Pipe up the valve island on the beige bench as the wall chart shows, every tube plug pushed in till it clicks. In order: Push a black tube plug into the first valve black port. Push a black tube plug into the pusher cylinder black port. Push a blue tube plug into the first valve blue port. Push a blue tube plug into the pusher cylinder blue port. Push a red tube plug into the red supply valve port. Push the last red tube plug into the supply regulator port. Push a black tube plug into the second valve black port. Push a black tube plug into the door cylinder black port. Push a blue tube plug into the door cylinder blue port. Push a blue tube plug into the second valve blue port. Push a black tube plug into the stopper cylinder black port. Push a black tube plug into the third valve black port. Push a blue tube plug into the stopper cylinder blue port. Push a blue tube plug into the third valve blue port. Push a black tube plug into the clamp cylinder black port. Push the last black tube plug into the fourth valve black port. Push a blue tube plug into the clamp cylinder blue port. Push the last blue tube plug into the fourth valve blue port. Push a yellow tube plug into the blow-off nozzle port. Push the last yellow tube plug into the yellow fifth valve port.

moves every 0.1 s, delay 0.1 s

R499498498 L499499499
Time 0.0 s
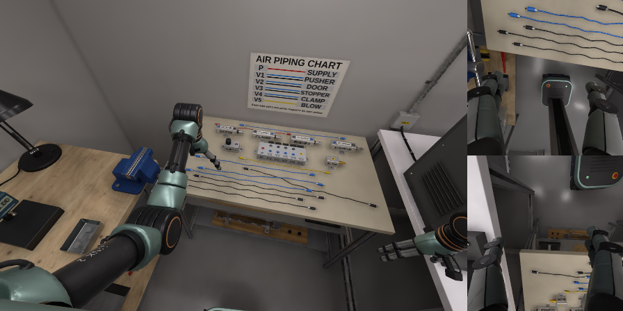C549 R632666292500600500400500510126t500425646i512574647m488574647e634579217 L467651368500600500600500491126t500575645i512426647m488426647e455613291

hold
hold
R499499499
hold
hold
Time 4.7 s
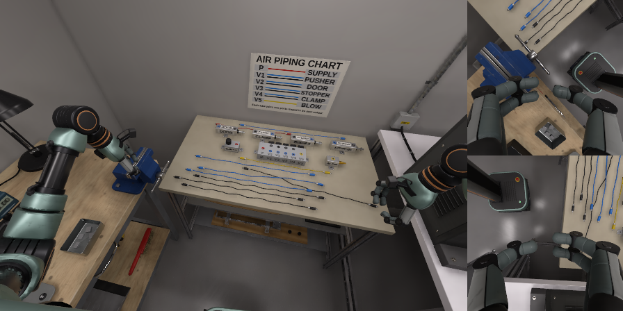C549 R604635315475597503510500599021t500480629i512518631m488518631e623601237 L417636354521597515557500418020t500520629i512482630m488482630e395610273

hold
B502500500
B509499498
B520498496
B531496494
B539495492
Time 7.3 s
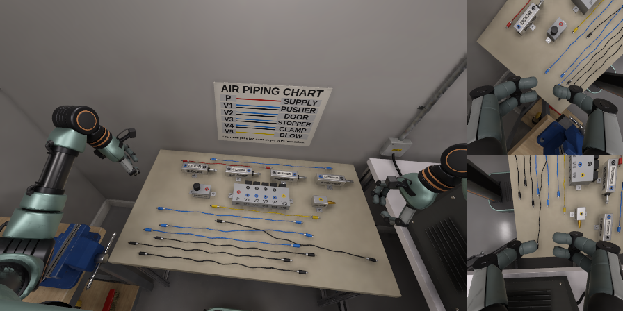C549 R604635315474597503510500599021t500480629i512518631m488518631e623601237 L417636354522597514556500417021t500520629i512482631m488482631e394610272

hold
hold
R500501499 L500501499
R500508500e498510502 L500508500e502509502
R500516499e499518502 L500516499e501517501
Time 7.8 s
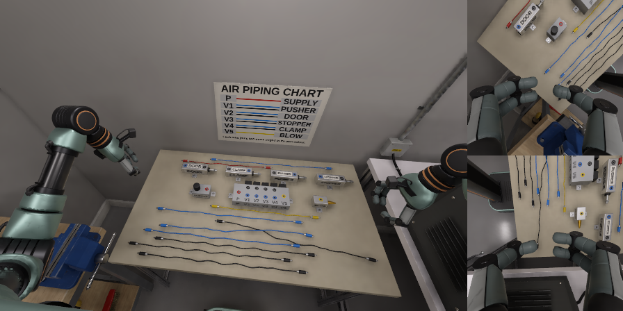C549 R604636315475597503510500599021t500480629i512518631m488518631e623602237 L417636354521597515556500417021t500520629i512482631m488482631e395610273

R500521499e499523501 L500521499e501522501
R500522499e498523501 L500522499e502522500
R500521498e498522501 L500521499e502521500
R500516498e500520502 L499516498e501520502
R500507499e501512503 L499507498e500512503
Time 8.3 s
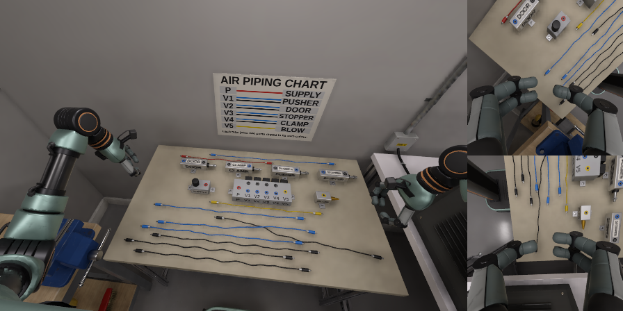C549 R604637315475597503510500599021t500480629i512518631m488518631e623603237 L417637354522597515556500417021t500520629i512482631m488482631e395611272

hold
hold
R499499498 L500499499
hold
hold
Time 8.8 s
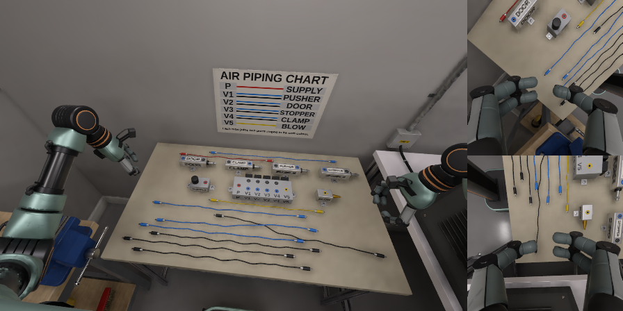C549 R604635315475597503510500599021t500480629i512518631m488518631e623601237 L417635354521597515556500417021t500520629i512482631m488482631e394610273

B507500500
B520501499
B532502498
B537502498
B531502498
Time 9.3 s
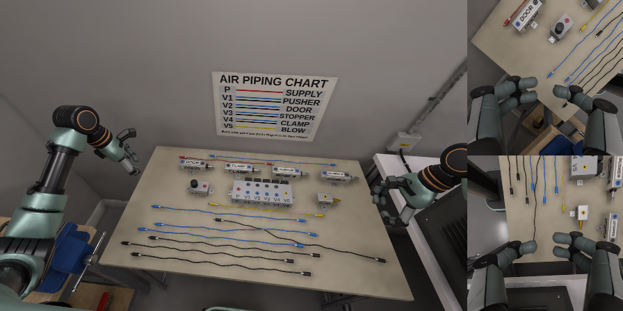C548 R604635316475597503510499599021t500480629i512518631m488518631e623602242 L417635355521596515556500417021t500520629i512482631m488482631e395610277

B518501499
hold
hold
hold
hold
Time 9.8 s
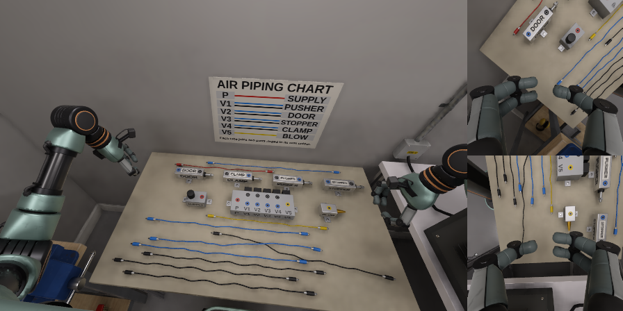C549 R604635315475597503510499599021t500480629i512518631m488518631e624601238 L417635354521596515556501417021t500520629i512482631m488482631e394610274

hold
hold
hold
hold
hold
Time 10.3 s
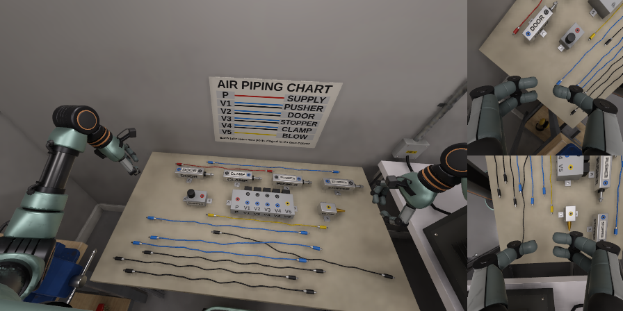C549 R604635315475597503510500599021t500480629i512518631m488518631e623601236 L417636354522597514556500417021t500520629i512482631m488482631e394610271

hold
R500502500 L500502500
R500506501e498509502 L500507501e502507502
R500509500e499512502 L500509500e501511502
R500506499 L500505499
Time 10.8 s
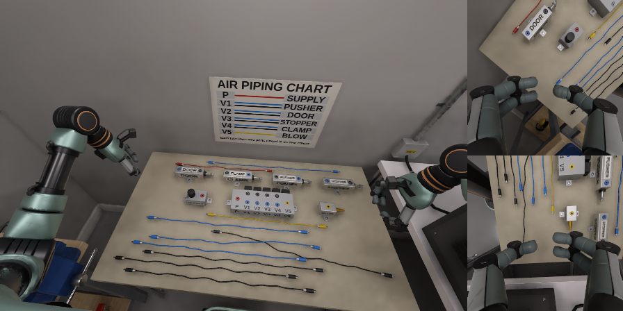C549 R604636315475597503510500599021t500480629i512518631m488518631e623602237 L417636354521597515556500417021t500520629i512482631m488482631e395611273

R500500498
hold
hold
hold
R498500498 L500501497500501500500
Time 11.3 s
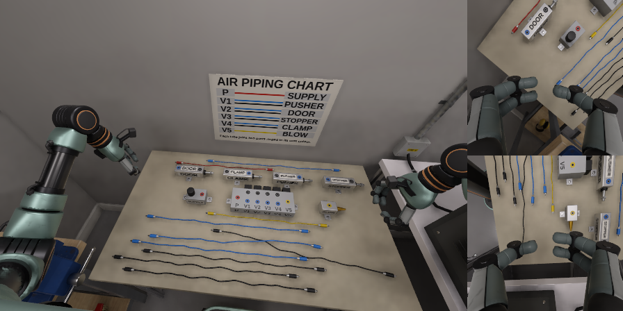C549 R604635315475597503510500599021t500480629i512518631m488518631e623602237 L417635354521597515556500417021t500520629i512482631m488482631e395610273

R493505491500499496500 L501507488499504501500
R487512481499498492500 L502514475498509503500
R480522471499497490500 L503519459498515505500
R475531467499495490500 L503521446497520507500
R475540472500494495500 L504520440497523508500
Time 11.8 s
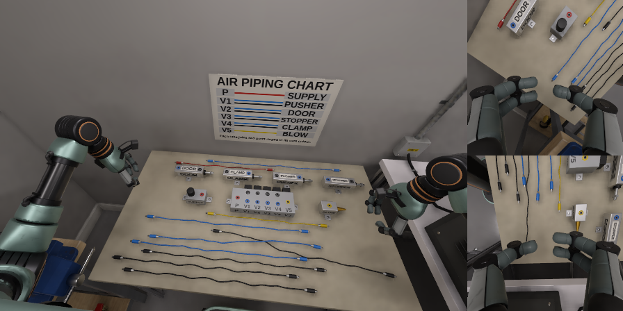C549 R598643306486599501506500600021t500480629i512518631m488518631e619608229 L418642341518598509541501409021t500520629i512482631m488482631e389611260

R475544481500495500500 L505519440497523508500
R470540483500498500500 L506524444498522507500
R462535481500501497500 L506532448498520507500
R460531479500503494500 L504541458499516506500
R461529479500504493500 L502547468499512504500
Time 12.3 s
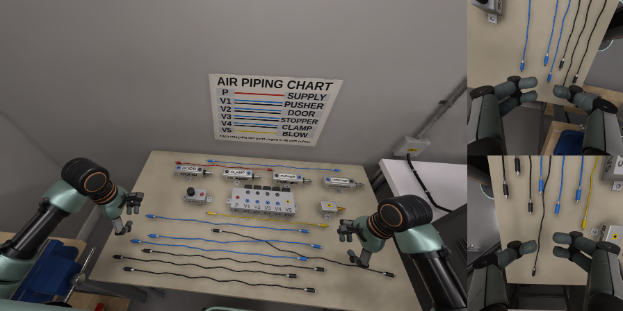C549 R580665295491600501502500600021t500480629i512518631m488518631e589627217 L421658311504600501501500400021t500520629i512482631m488482631e385612237

R468530483499504494500 L501548478500508503500
R476534487499503495500 L501547485500505502500
R486532491500502497500 L502539491500503501500
R493526495 L502530495500502501500
R498514499 L501516498
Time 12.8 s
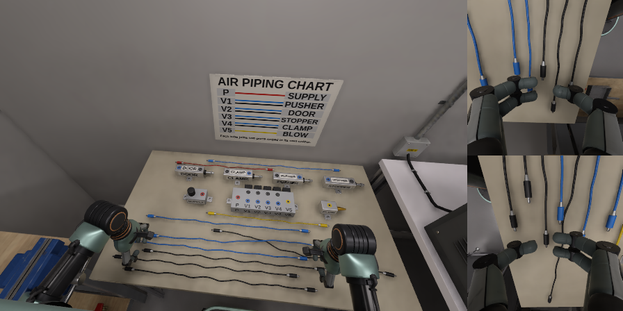C549 R567682288499600500508500600021t500480629i512518631m488518631e561632210 L422682302500600500489500401021t500520629i512482631m488482631e401621226

R500505499500500499500 L501505499
hold
hold
hold
hold
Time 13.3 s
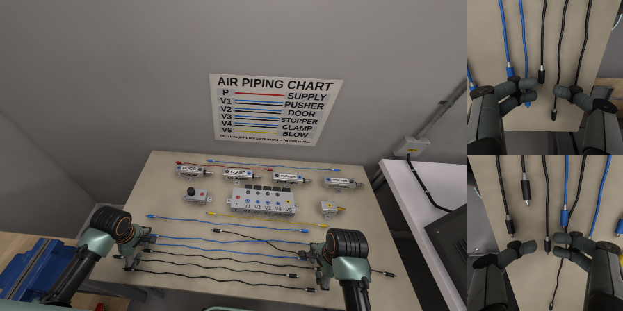C549 R567685288500600500508500600021t500480629i512518631m488518631e560632209 L422685302500600500489500401021t500520629i512482631m488482631e402622225

L501499500
R502499500 L501499501
hold
R501499499
hold
hold
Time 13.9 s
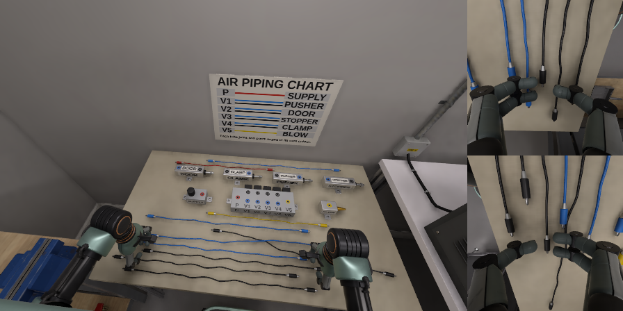C549 R567685288500600500508500600021t500480629i512518631m488518631e560632209 L422685302500600500489500401021t500520629i512482631m488482631e402622225

R499504499500501501500 L507502498500502500500
R499507499500502501500 L513505498500504500500
R500505499 L510504498
R500501499501501500500
hold
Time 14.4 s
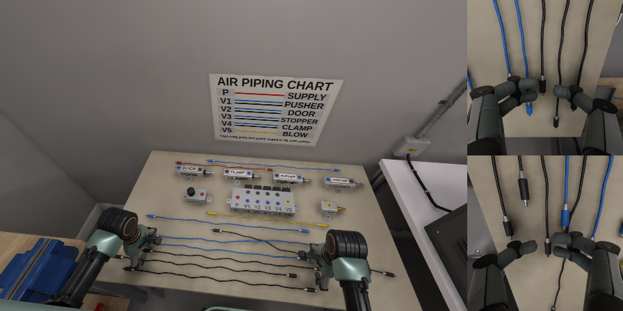C549 R567687288500600500510500600021t500480629i512518631m488518631e560632209 L425687302500600500485500401021t500520629i512482631m488482631e407625224

hold
hold
hold
R501506499t500502500i500499500m500499500 L503506499501497500500
R501512498t500505498i500496498m500496498 L504512499501495500500
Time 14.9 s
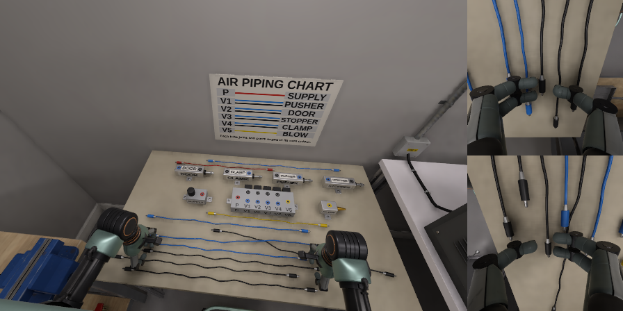C549 R567688288500600500510500599021t500480629i512518631m488518631e560632209 L425688302500600500487500401021t500520629i512482631m488482631e408625224

R500514498t500502499i500498499m500498499 L503513499
R500513499t500505497i500496498m500496498 L501512500500499500500
R500512499t500500501i500500501m500500501 L501512499
R500511499t500503499i500497499m500497499 L500511499
R500510498t500503500i500497500m500497500 L500512499
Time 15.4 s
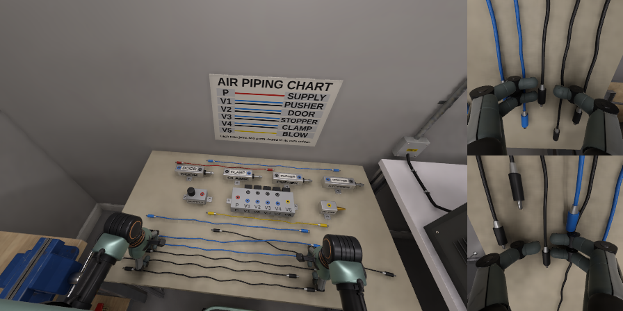C549 R567693289500600502510498599012t500485626i512514628m488515628e560632210 L426693303500600501490501401021t500520628i512482629m488482629e412627225

R500510498498500500500i500498500 Lt500499502
Li500499502m500499502
Rt500500502i500499502m500499502 Lt500497501i500500501m500500501
R500509498t500496504i500502504m500502504 Lt500495500i500502500m500502500
Rt500495504i500503504m500503504 Lt500492499i500504499m500504499
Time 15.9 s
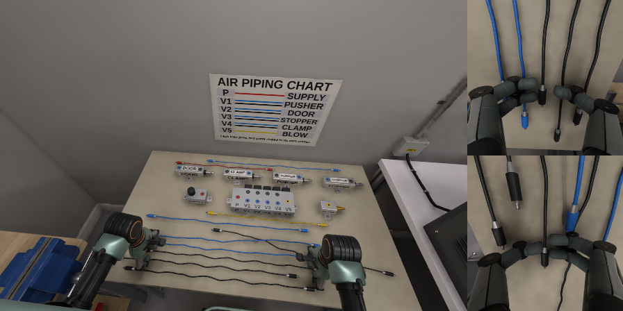C549 R567693290500600502510498599007t500488625i512512627m488512627e560632210 L426693303500600501490501401020t500519627i512482629m488482629e412627226

Li500505499m500505499
Rt500496503i500502503m500502503
Rt500501502i500499502m500499502 Lt500491497i500508498m500508498
Rt500507498i500494499m500494499 Lt500489496i500510497m500510497
Rt500512495i500490497m500490497 Lt500490496i500510497
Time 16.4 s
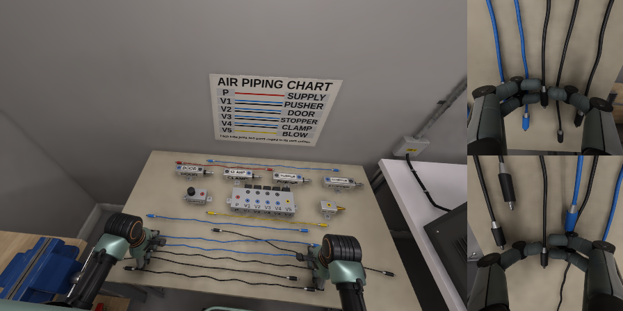C549 R567693289500600502510498599005t500489625i512511627m488511627e560632210 L426694303500600502490502401006t500511624i512488626m488487626e412627225

R500508497t500511495i500490497m500490497 L500507497t500491497m500509498
R498499496498500501500t500510495i500491497m500490497 L501498497499500499500t500490497i500508498m500510498
R496486496498500502500i500491497m500489497 L504485497499500498500i500509498
R493467502499501507500t500510495i500491497m500488496 L510466500499499493500t500489494i500510496m500511496
R491452508501502512500t500509495i500493497m500489496 L516450504499498488500t500490495i500509497m500510497
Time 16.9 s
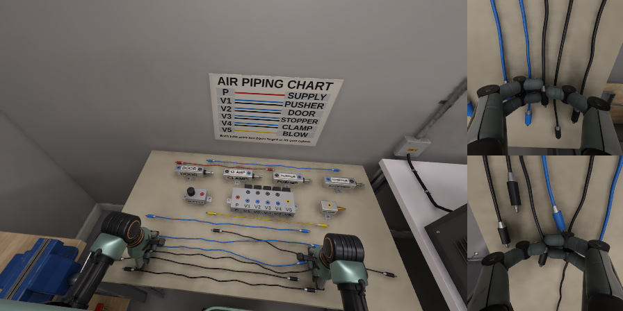C549 R564683289492600501511500599000t500492626i512507628m488510629e562632209 L430683302508600500491501400003t500510627i512490628m488489628e407625224

R491448516502505514500t500509495i500493497 L522446509498497486500
R492450524502508514500t500511494i500491496m500488495 L526449514498496486500t500488493i500510495m500511495
R494452531502510514500t500513492i500490495m500487493 L530452519499495485500t500486491i500512493m500513493
R494456535502511514500m500486493 L533456522499495484500
R493462541504513516500t500514491i500489494 L537462525500494483500m500514493
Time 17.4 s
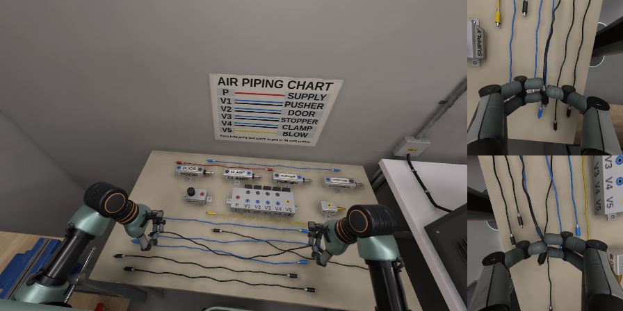C549 R559658305468594509528500596000t500493627i512506629m488509630e579632224 L446657312534594500500501400003t500510628i512490629m488489629e398621238

R491471545506515518500 L541472528500492482500t500486490
R490479549508517519500m500485492 L546480530501492480500t500488493i500510495m500512495
R490487551510518519500t500514490i500489493 L547487530502492479500t500489494i500509496m500510496
R489493553512518519500 L547493531503491479500t500487492i500511495m500512494
R488498553513518519500t500515490 L547498532504491479500t500485490i500512493m500514492
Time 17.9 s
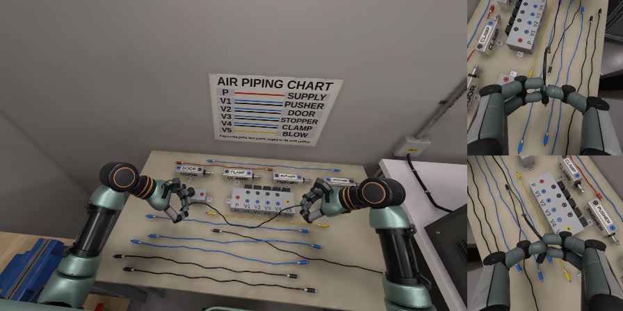C549 R553649330447578534554500584000t500493628i512505629m488509630e585630235 L469649327563577509514500401003t500510628i512490630m488489630e415629248

R488502554514519518500 L548501532505491478500t500484489i500513492
R488504554516519516500 L549503531505491479500
R487506553517519515500i500489493m500485491 L549505531506490480500m500515492
R487508552517519513500m500485492 L547508531507490480500
R487514551518518511500 L546514530507491481500
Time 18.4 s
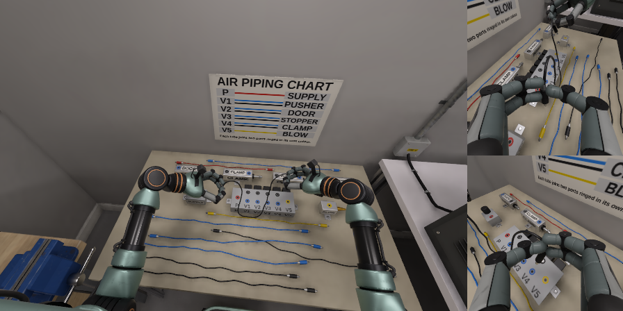C549 R546651362445545570579501561000t500494628i512504629m488508630e571632241 L497650346585545528531500405002t500509629i512490630m488489630e439633251

R487521548518517510500 L544519529507492482500
R490530538514515508500t500515489m500485491 L536528523506493485500
R493537524510510504500 L524535515505494490500
R496536512506506501500 L512535508503496495500
R498529504502504500500 L505529502502498498500
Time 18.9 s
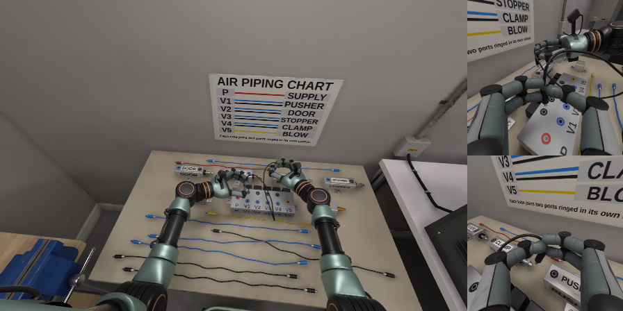C549 R542666380458521588590501543000t500494629i512504629m488508631e560630252 L514665357589521540541500409002t500509629i512490630m488489630e451631257

R499518500t500513490i500490494m500486492 L501518500
Rt500510493i500493496m500489494 L499508498t500487492i500511494m500512494
Rt500507496i500496498m500492496 L499501499t500489493i500509495m500511495
hold
Rt500506496
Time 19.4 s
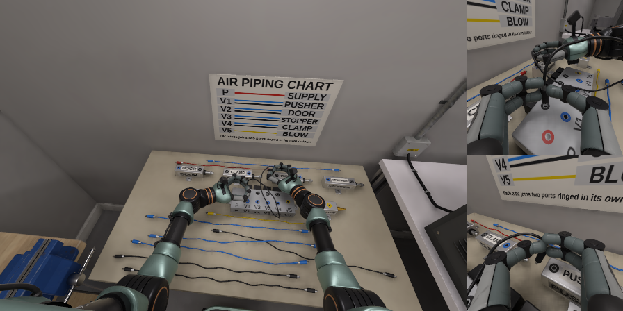C549 R542670380460521589591500541000t500493629i512505630m488508631e560629254 L514670358589520541541500409003t500510629i512490630m488489631e451631260

R500500499t500505497i500497498m500494497
Rt500503498i500499499m500496498
hold
hold
hold
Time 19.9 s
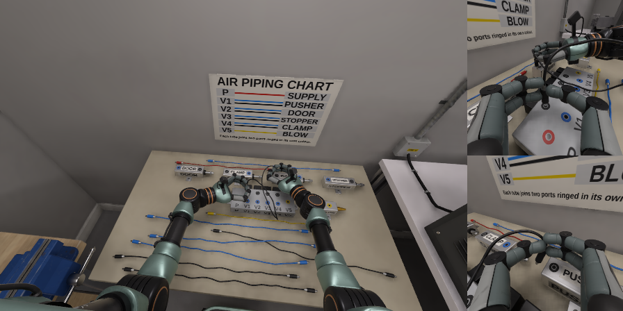C549 R542671380460521589591500541000t500493630i512506630m488508631e560629254 L514670358589520541542500409003t500510629i512490630m488489631e451631260

hold
hold
hold
R507499490496497498500
R516500479490494495500
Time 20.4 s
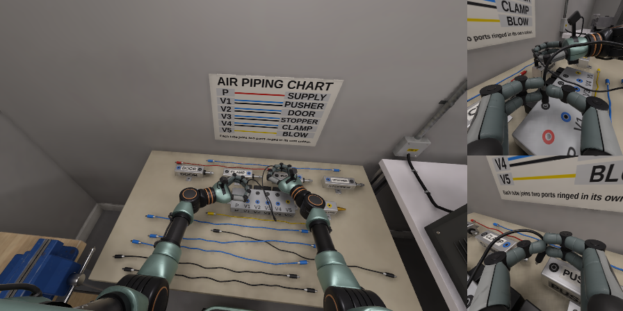C549 R543671379458524588590500543000t500493630i512506630m488508631e561630252 L514670358589520541542500409003t500510629i512490630m488489631e451631259

R525501469485492492500
R530502462481491490500
R533503458480490488500
R535503456479488486500
R536504455479488485500
